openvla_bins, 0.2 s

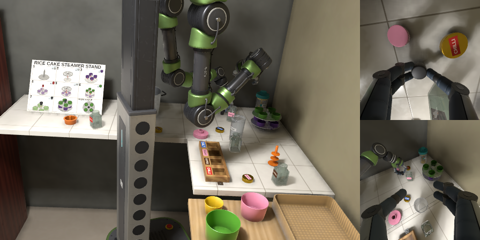R 327 -200 1628, 25 31 92, 92 23 -32, 54, tips 0 -36 145, 12 35 147, -12 35 146. L 267 -63 2078, -10 91 41, 98 16 -12, 22, tips 0 20 145, 12 -19 146, -12 -19 146. Base. Camera 1708, 8 -91 -41

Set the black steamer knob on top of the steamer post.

128 128 128 128 128 128 110 128 128 128 128 128 128 128 128 128 134 111 119 128 127 128 15 128 128 128 128 128 128 128 128 128 128 128 128
